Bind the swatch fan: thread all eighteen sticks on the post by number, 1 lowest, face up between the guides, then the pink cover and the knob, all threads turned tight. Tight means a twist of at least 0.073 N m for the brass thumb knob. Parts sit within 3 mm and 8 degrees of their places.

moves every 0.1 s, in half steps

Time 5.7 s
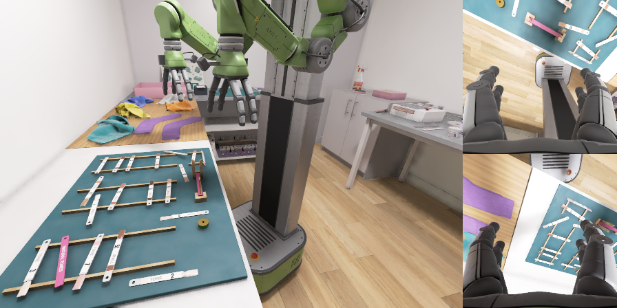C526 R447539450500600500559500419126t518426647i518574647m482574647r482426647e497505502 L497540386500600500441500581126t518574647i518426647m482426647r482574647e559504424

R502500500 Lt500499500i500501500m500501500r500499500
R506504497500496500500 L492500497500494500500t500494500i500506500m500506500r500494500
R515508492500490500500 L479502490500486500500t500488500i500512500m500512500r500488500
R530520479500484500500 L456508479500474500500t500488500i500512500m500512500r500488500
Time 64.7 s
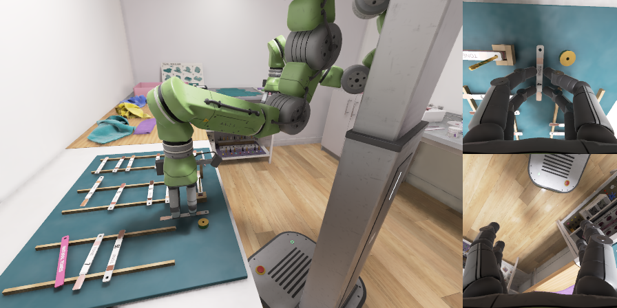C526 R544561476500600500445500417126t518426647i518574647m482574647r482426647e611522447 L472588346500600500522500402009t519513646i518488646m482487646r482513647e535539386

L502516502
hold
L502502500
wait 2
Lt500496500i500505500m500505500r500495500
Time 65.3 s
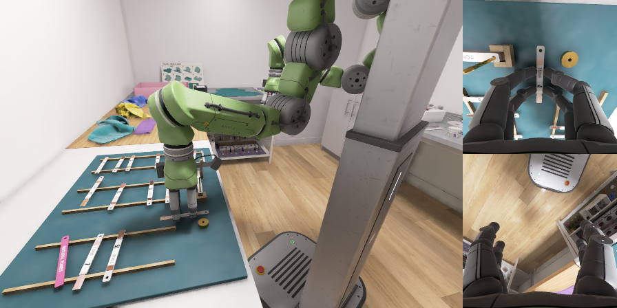C526 R544562476500600500445500417126t518426647i518574647m482574647r482426647e611522447 L472590346500600500522500402009t519513646i518488646m482487646r482513646e536540386

hold
Lt500496500
Lt500496500i500505500m500505500r500494500
Lt500496500i500504500m500505500r500494499
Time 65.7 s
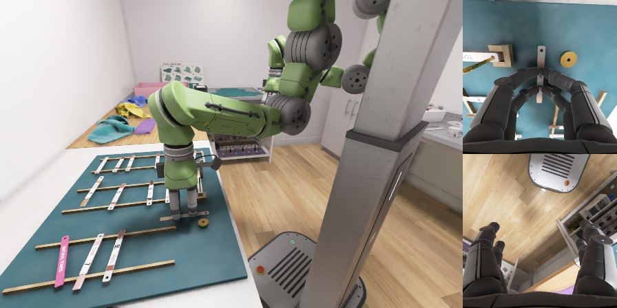C526 R544561476500600500445500417126t518426647i518574647m482574647r482426647e611522447 L472589345500600500522500402000t519508646i518492647m482492647r482511647e536540386

Lt500496500r500494499
Lt500497499i500506498m500505498r500493497
Lt500492496i500513494m500512494r500487494
Lt500488494i500519490m500518490r500480490
Li500519490m500519490
Lt500488494
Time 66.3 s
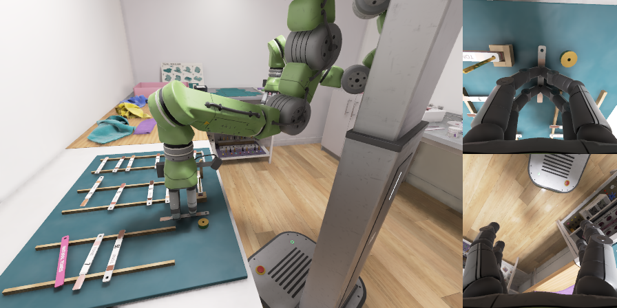C526 R544561476500600500445500417126t518426647i518574647m482574647r482426647e611522447 L472589346500600500522500402000t519506646i518494647m482494647r482509647e536540386

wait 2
L502494502500502500500
L502480502500508500500
L502456504500534500500
L505438513500564500500
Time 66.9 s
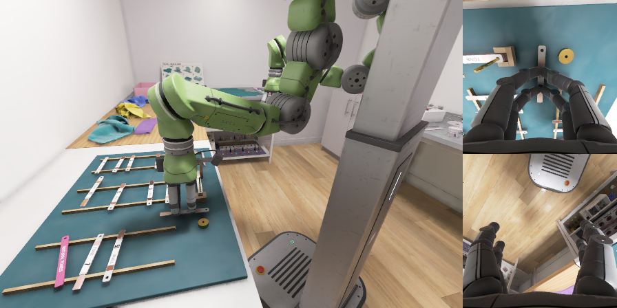C526 R544561476500600500445500417126t518426647i518574647m482574647r482426647e611522447 L472585346500600500510500401000t519506646i518494647m482494647r482509647e536538386

L506434535500588500500
L510442555500600498500
L513456572500602498500
L514470580502604500500
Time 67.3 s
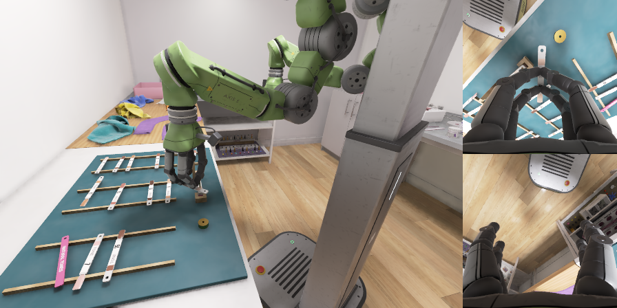C526 R544561476500600500445500417126t518426647i518574647m482574647r482426647e611522447 L473572357500600499443499418000t519506646i518494647m482494647r482509647e540531388

L514480580502602500500
L512486574500594500500
L510494557500568500500
L508504539502538498500
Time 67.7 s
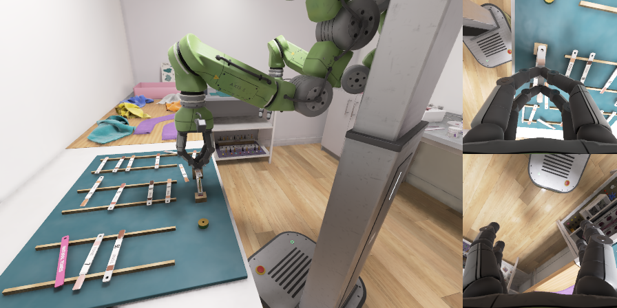C526 R544562476500600500445500417126t518426647i518574647m482574647r482426647e611522447 L476569373500600499404500471000t519506646i518494647m482494647r482509647e548527388

L504508519502516498500
L501508506502504500500
L500508500
L502506498
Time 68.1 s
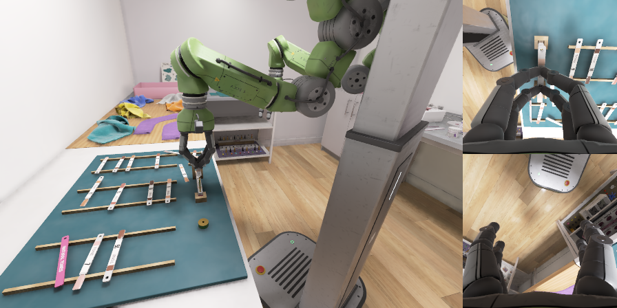C526 R544561476500600500445500417126t518426647i518574647m482574647r482426647e611522447 L476571375500600500402500478000t519506646i518494647m482494647r482509647e549528387

L502504498
L502502500
hold
L500500500
hold
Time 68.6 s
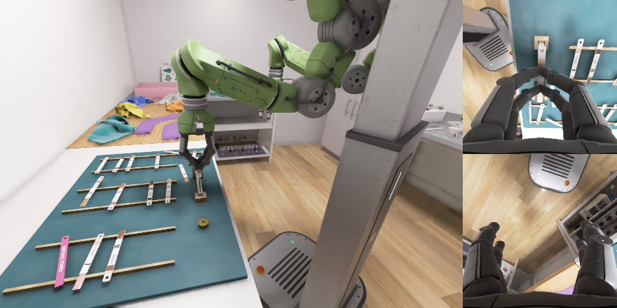C526 R544561476500600500445500417126t518426647i518574647m482574647r482426647e611522447 L476572375500600500403500478000t519506646i518494647m482494647r482509647e549528387

hold
L502502500
L502504500500502500500
L500508500
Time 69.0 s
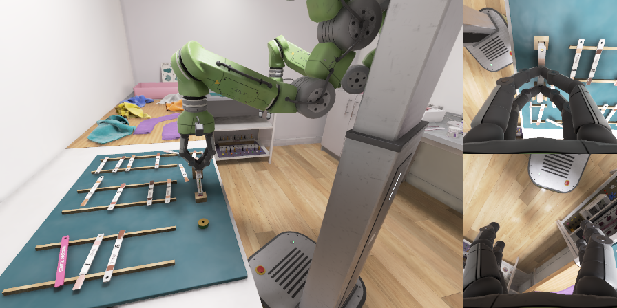C526 R544561476500600500445500417126t518426647i518574647m482574647r482426647e611522447 L476572376500600500402500479000t519506646i518494647m482494647r482509647e550528387

L500512498
L500516498
L500522500
L502528500
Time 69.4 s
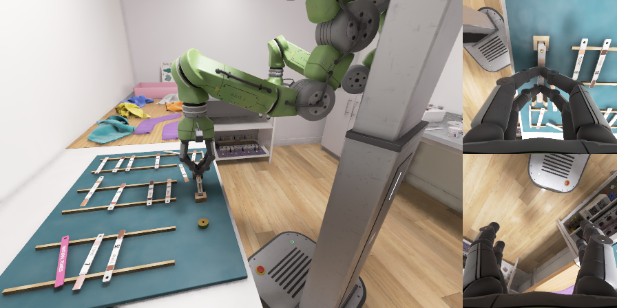C526 R544561476500600500445500417126t518426647i518574647m482574647r482426647e611522447 L476577375501600500402500479000t519506646i518494647m482494647r482509647e550530387

L502532498
L500530500
L502524500
L502516500
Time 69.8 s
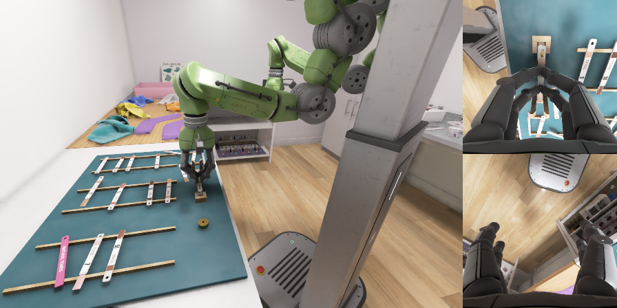C526 R544561476500600500445500417126t518426647i518574647m482574647r482426647e611522447 L476583375501600500402501479000t519506646i518494647m482494647r482509647e551532387

L502508500
L500504500
hold
L502500498
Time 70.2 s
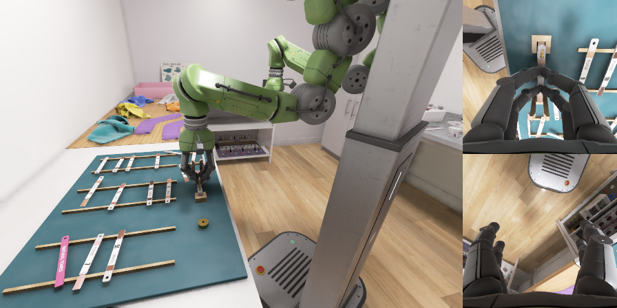C526 R544561476500600500445500417126t518426647i518574647m482574647r482426647e611522447 L476584376500600500402500479000t519506646i518494647m482494647r482509647e551532387

hold
hold
hold
hold
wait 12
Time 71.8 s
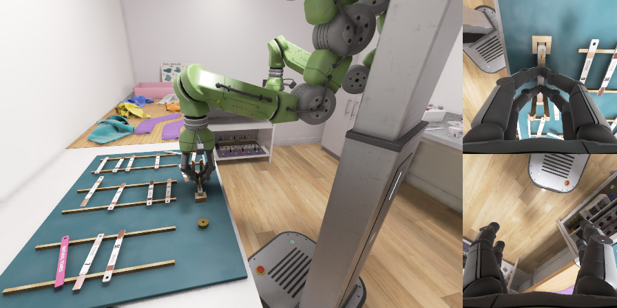C526 R544562476500600500445500417126t518426647i518574647m482574647r482426647e611522447 L476584375500600500402500479000t519506646i518494647m482494647r482509647e551532387

L500502500m500518490
Lt500492496i500513493m500513493r500485493
Lt500500498i500502497m500502497r500496497
L500500500t500506500i500494499m500494499r500503499
L494488499i500493500m500493500r500504499
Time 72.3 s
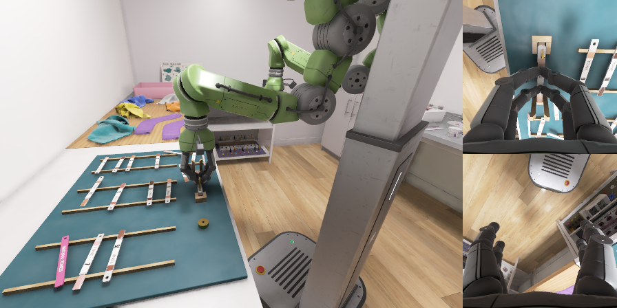C526 R544562476500600500445500417126t518426647i518574647m482574647r482426647e611522447 L476584375500600500402500479000t519508646i518493646m482493646r482509646e551532387

L482476500t500505501m500492501r500505500
L451476505m500496501r500503501
L419484506
L401492508
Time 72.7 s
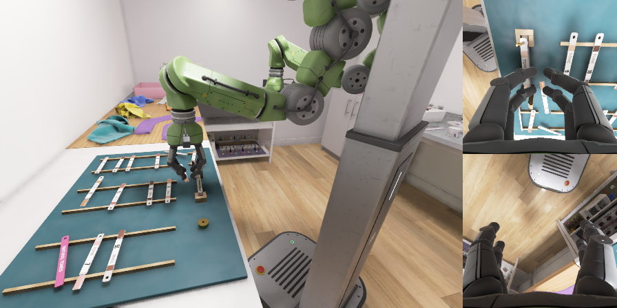C526 R544561476500600500445500417126t518426647i518574647m482574647r482426647e611522447 L466580376500600500402500479009t519512646i518488646m482487646r482513647e540533385

L394498509m500501500
L394500509
L396500509500498502500
L398498511
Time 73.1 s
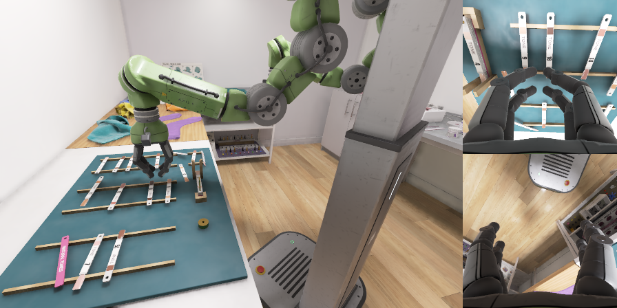C526 R543562476500600500445500417126t518426647i518574647m482574647r482426647e611522447 L443580378501600500402501478009t519513646i518487646m482487646r482513647e517532383

L398498511
L398498513
L398498515
L398500517
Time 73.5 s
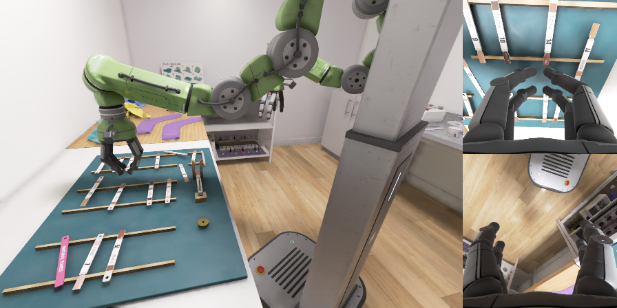C526 R544562476500600500445500417126t518426647i518574647m482574647r482426647e611522447 L420580381502600500402501478009t519513646i518487646m482487646r482513647e495527383

L399500522
L402498530
L407498539
L429500559502498504500
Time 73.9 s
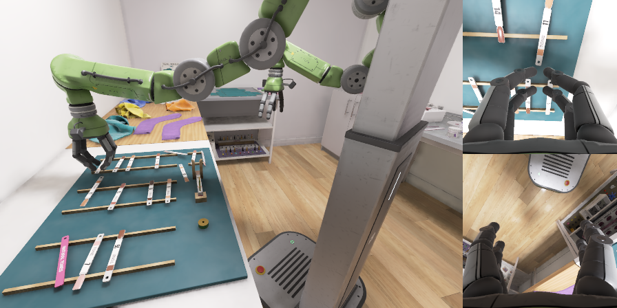C526 R543562476500600500445500417126t518426647i518574647m482574647r482426647e611522447 L398580387502600500402502478009t519513647i518487646m482488646r482513647e474516386

L454504578
L474510572
L486512553
L495514528
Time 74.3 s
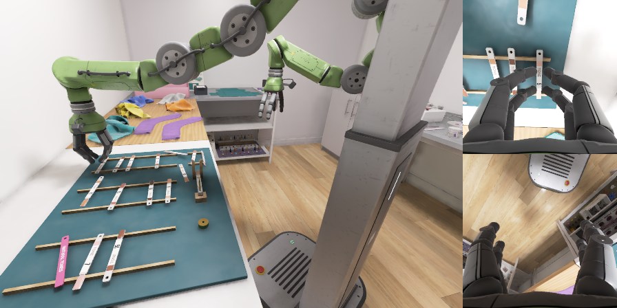C526 R544562476500600500445500417126t518426647i518574647m482574647r482426647e611522447 L390582401501600500403501477009t519513647i518487646m482488646r482513647e466509392

L501512508
L504510498
L502506498
hold
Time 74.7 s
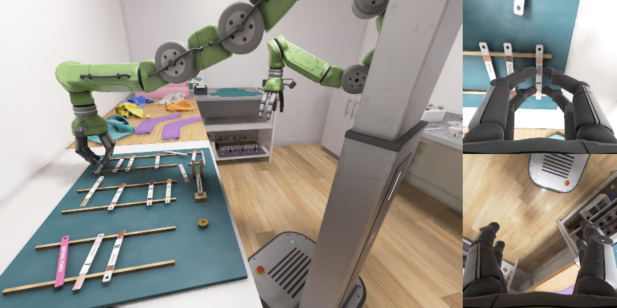C526 R544561476500600500445500417126t518426647i518574647m482574647r482426647e611522447 L390585402500600500403500477009t519513647i518487646m482488646r482513647e465509393

hold
hold
hold
hold
L504496498
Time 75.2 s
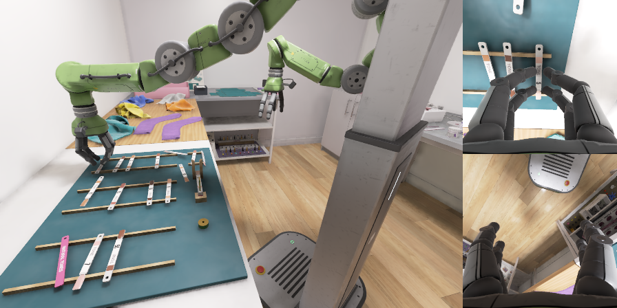C526 R544562476500600500445500417126t518426647i518574647m482574647r482426647e611522447 L390585402500600500403500477009t519513647i518487646m482488646r482513647e465509393

L506494499
hold
L504498500
hold
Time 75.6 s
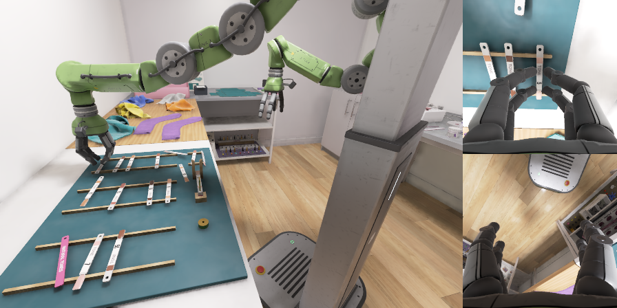C526 R544562476500600500445500417126t518426647i518574647m482574647r482426647e611522447 L390585402500600500403500477009t519513647i518487646m482488646r482513647e466509393

hold
L504504500
L506510499
L506510499
